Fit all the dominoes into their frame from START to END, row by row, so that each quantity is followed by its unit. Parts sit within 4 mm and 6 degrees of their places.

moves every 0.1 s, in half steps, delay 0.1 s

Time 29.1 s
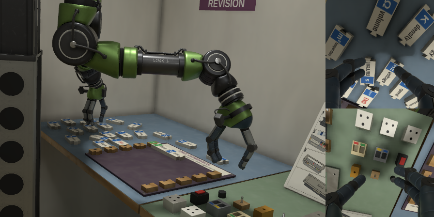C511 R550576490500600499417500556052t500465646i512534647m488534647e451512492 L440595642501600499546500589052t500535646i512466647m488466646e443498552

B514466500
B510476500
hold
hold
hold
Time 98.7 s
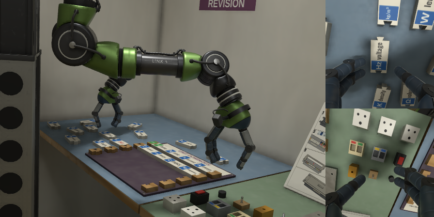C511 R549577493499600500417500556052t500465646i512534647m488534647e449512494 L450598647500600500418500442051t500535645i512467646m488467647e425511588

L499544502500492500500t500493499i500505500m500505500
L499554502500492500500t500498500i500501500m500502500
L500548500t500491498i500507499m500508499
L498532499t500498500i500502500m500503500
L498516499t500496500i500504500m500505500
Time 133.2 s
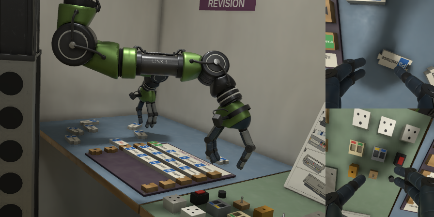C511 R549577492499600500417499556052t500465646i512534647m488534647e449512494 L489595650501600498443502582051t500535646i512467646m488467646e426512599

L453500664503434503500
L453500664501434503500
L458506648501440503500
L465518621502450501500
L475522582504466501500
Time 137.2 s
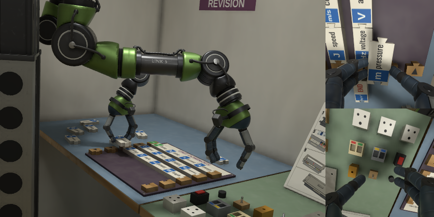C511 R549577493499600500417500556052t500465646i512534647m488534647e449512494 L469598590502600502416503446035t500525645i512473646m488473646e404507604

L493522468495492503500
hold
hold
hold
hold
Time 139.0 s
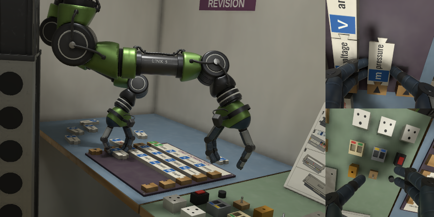C511 R549577493499600500417500556052t500465646i512534647m488534647e449512494 L468606584500600500418500442037t500526645i512472646m488472646e408509607

hold
Lm500499500
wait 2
L499480502i500499500
L500458506t500504500i500495500m500495500
L505440531499502497500t500506500i500494500m500494500
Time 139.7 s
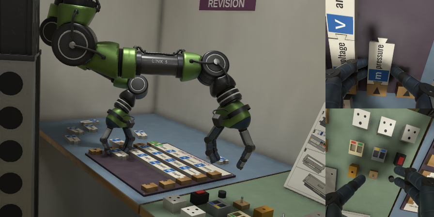C511 R549577492499600500417500556052t500465646i512534647m488534647e449512494 L468606584500600500418500442040t500528645i512471646m488471646e408509607

L509436562499506496500t500506500i500496500m500496500
L516452600501510490500
L522472627505514485500t500503501
L527490643509516486500
L527498650512516489500
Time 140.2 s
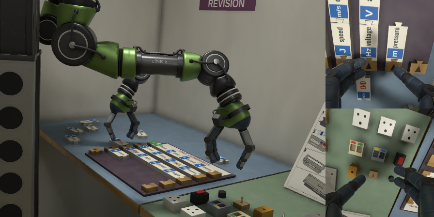C511 R549577493499600500417500556052t500465646i512534647m488534647e449512494 L471595599506600499416504446051t500534645i512466646m488466646e404507599

L529500652514516494500
L528500654513516498500
L530500655512518502500
L530500655511518506500
L530500655505518510500
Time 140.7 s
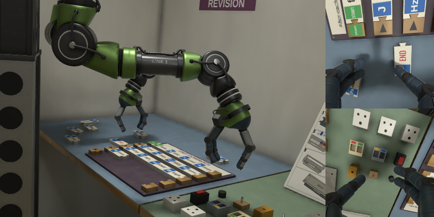C511 R549577492499600500417500556052t500465646i512534647m488534647e449512494 L478595631511599505411512457052t500535646i512466646m488466646e418510593

L530504648500516513500
L524514621493514515500
L517524585491510516500
L510520547492506512500
hold
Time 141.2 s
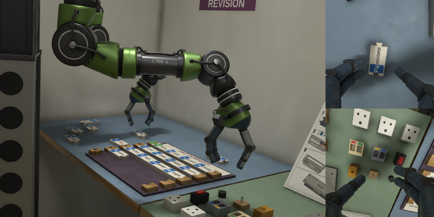C511 R549577493499600500417500556052t500465646i512534647m488534647e449512494 L483597658503600502406504467052t500535646i512466646m488466646e439512608

hold
L498498499
hold
hold
L498522499t500498499i500501500m500501500
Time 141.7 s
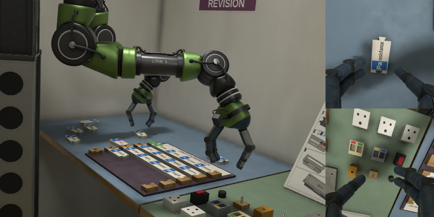C511 R549577493499600500417500556052t500465646i512534647m488534647e449512494 L484599661500600500405500468052t500535646i512466646m488466646e442511611

L498544499t500492499i500505500m500505500
L496554499t500498499i500501500m500502500
L498548499t500490498i500508499m500508499
L498532499t500498500i500503500m500502500
Lt500497501i500504500m500504500
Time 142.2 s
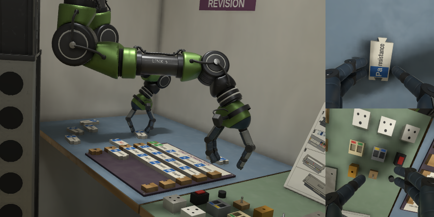C511 R549577493499600500417500556052t500465646i512534647m488534647e449512494 L484607661500600500405500468043t500530644i512469646m488470646e445511614

Lt500502502i500499501m500499501
Lt500490498i500508499m500508499
Lt500479493i500516496m500516496
L499494497t500475490i500520494m500520494
L497470495503500499500t500480493i500517495m500517495
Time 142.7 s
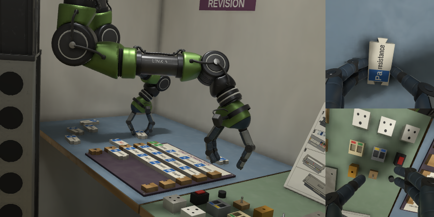C511 R549577493499600500417500556052t500465646i512534647m488534647e449512494 L484609661500600500405500468035t500525645i512473646m488473646e446511615

L497442482506498494500t500482494
L495430444511494487500t500484495i500515496m500516496
L491434396512490483500t500486496i500514496m500515496
L490454356507488483500m500514496
L490472337502486488500t500487497i500513497m500513497
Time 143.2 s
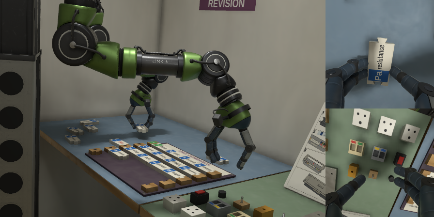C511 R549577493499600500417500556052t500465646i512534647m488534647e449512494 L484599654506600505406507466034t500525644i512473646m488473646e435512604

L490488329494486492500i500512497
L490496329491486495500t500487496m500512497
L491498327488486498500t500487496i500511497m500511497
L491500327487484502500t500488497i500510498m500510498
L491500327487484508500t500489497
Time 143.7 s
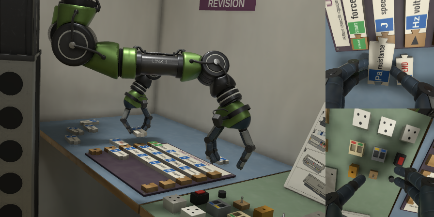C511 R549577492499600500417500556052t500465646i512534647m488534647e449512494 L483595618511599505411512456035t500526645i512474646m488474646e415510596

L491500327487484513500
L490502324491484516500
L490508331495484515500t500490497i500509497m500510497
L491526358496488511500i500509498m500509498
L492542394496490505500t500490498
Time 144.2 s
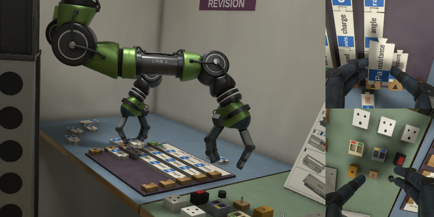C511 R549577493499600500417500556052t500465646i512534647m488534647e449512494 L481596582503600501416503446035t500526645i512474647m488474647e415510606

L494538439
L495522471
hold
hold
hold
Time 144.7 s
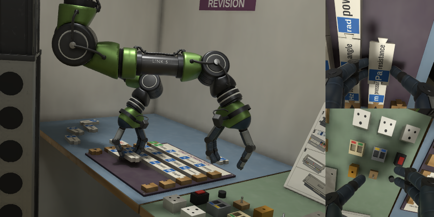C511 R549577492499600500417500556052t500465646i512534647m488534647e449512494 L480602568500600500418500442035t500526645i512474646m488474647e421511608

Lt500491498i500508498m500508498
L500500500i500507498
L500504500t500492498
L500506500m500507498
L497508501
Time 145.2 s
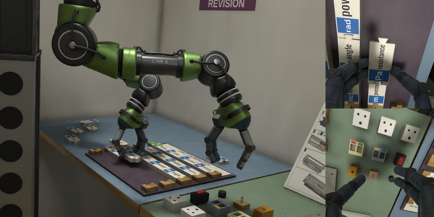C511 R549577492499600500417500556052t500465646i512534647m488534647e449512494 L480602568500600500418500442036t500526645i512474646m488474647e421511608

L497512501
L497516501
L498518499t500496499i500504499m500504499
L498516499t500501500i500501500m500500501
L498512499t500502500i500498500m500498500
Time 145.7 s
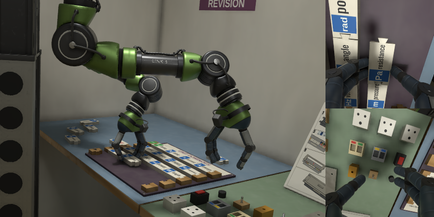C511 R549577492499600500417500556052t500465646i512534647m488534647e449512494 L480605568500600500419500442036t500527645i512474646m488474646e422511607

Lt500502500i500497500m500497500
hold
hold
hold
L498478499
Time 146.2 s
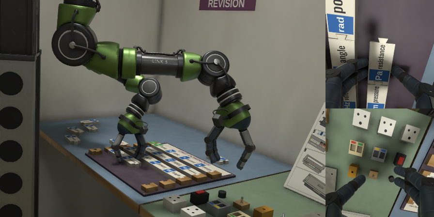C511 R549577492499600500417500556052t500465646i512534647m488534647e449512494 L480607568500600500418500442041t500529645i512471646m488471647e423512607

L500458506t500504500i500496500m500495500
L510440535t500506500i500495500
L520436569501498498500
L523452610500496494500
L520472641501496490500
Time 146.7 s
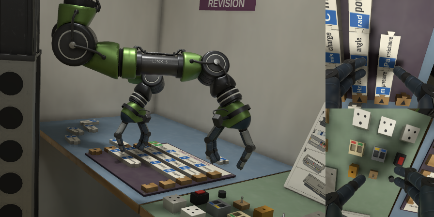C511 R549577492499600500417499556052t500465646i512534647m488534647e449512494 L482597575501600499419500442051t500534645i512467646m488467647e419511607

L505490659502496488500
L491498665506496487500
L472500663509496490500
L455500660510496495500
L437500654511496499500
